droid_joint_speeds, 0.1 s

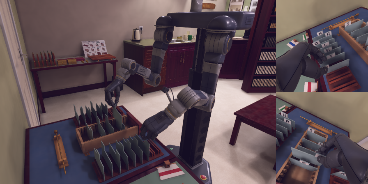R joints -11 19 -10 98 0 -76 29, 525 -38 164, 5 26 -96, 100 -5 4, 0, tips 15 40 124, 24 52 126, 7 53 125, -10 43 56, -22 42 51. L joints 17 10 6 100 30 -79 -15, 489 244 135, 5 -34 -94, -100 0 -5, 14, tips 15 -32 125, 23 -61 126, 6 -61 125, -10 -40 66, -21 -39 60. Torso joints 631. Base. Camera 844 758 600, -47 -79 -39, -86 50 1

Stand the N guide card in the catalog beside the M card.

[-0.03, -0.05, -0.01, -0.08, -0.03, 0.13, 0.04, 1.00, 0.000, 0.000, 0.000, 0.000, 0.000, 0.000, 0.000, 0.000, 0.000, 0.000, 0.000, 0.000, 0.000, 0.000, 0.000, 0.00, -0.10, 0.01, -0.25, 0.06, 0.29, -0.20, 0.85, 0.000, 0.000, 0.000, 0.000, 0.000, 0.000, 0.000, 0.000, 0.000, 0.000, 0.000, 0.000, 0.000, 0.000, 0.000, 0.000, 0.000, 0.000, 0.00]
